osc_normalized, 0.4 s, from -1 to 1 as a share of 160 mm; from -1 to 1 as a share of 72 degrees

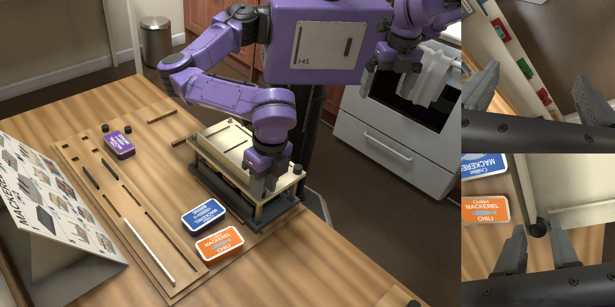R 572 -221 149, 0 0 -100, -61 79 0, 32. L 346 96 258, 0 0 -100, 0 100 0, 94. Base. Camera 1132 -341 757, -74 6 -67, 4 100 4

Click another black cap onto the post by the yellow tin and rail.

[-0.275, -0.271, 0.227, -0.021, 0.018, 0.076, 0.33, 0.000, 0.000, 0.000, 0.000, 0.000, 0.000, -1.00, 0.000, 0.000, 0.000]
